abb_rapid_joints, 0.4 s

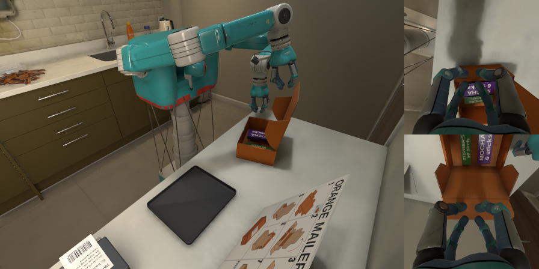R joints 106 24 -70 65 89 -87 -1, 560 8 1101, 30 10 -95, 40 89 22, 24, tips 0 -21 121, 17 0 121, 0 17 121, -17 0 121. L joints 83 43 -77 109 -98 86 147, 424 118 910, 9 4 -99, 44 90 8, 22, tips 0 19 122, 17 0 122, 0 -17 122, -17 0 121. Torso joints 423. Base. Camera 795 -690 1377, -55 60 -58, 75 66 -3
T_ROB_R: MoveAbsJ [105.6,24.0,-69.6,64.9,88.8,-87.1,-0.8], vmax, fine, tool0;
T_ROB_R: g_MoveTo 24.2;
T_ROB_R: Set_thumb [0.0,-20.5,121.4];
T_ROB_R: Set_index [17.1,0.0,120.7];
T_ROB_R: Set_middle [0.0,17.1,120.7];
T_ROB_R: Set_ring [-17.1,0.0,120.9];
T_ROB_L: MoveAbsJ [83.4,42.8,-77.1,109.2,-97.6,85.9,147.4], vmax, fine, tool0;
T_ROB_L: g_MoveTo 22.5;
T_ROB_L: Set_thumb [0.0,19.0,122.3];
T_ROB_L: Set_index [16.9,0.0,121.6];
T_ROB_L: Set_middle [0.0,-16.9,121.6];
T_ROB_L: Set_ring [-16.6,0.0,121.4];
Set_torso [422.9];
Set_base [0.0,0.0,0.0];

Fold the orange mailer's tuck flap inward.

T_ROB_R: MoveAbsJ [107.1,16.9,-69.3,48.1,86.5,-83.8,-10.2], vmax, fine, tool0;
T_ROB_R: g_MoveTo 28.4;
T_ROB_R: Set_thumb [0.0,-21.4,123.2];
T_ROB_R: Set_index [21.6,0.0,123.3];
T_ROB_R: Set_middle [0.0,21.9,123.3];
T_ROB_R: Set_ring [-21.7,0.0,123.5];
T_ROB_L: MoveAbsJ [83.8,38.6,-77.4,103.9,-97.8,85.9,146.9], vmax, fine, tool0;
T_ROB_L: g_MoveTo 30.6;
T_ROB_L: Set_thumb [0.0,22.2,123.5];
T_ROB_L: Set_index [21.3,0.0,123.6];
T_ROB_L: Set_middle [0.0,-21.6,123.3];
T_ROB_L: Set_ring [-22.1,0.0,123.3];
